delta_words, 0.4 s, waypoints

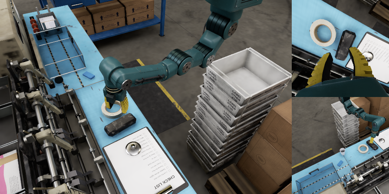R -125 710 604, -2 100 8, 94 5 -35, 51. Camera 827, 0 73 69, 100 0 0

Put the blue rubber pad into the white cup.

R left 55 up 21 away 103 tipaway 6 ccw 26 tipleft 1 close 1
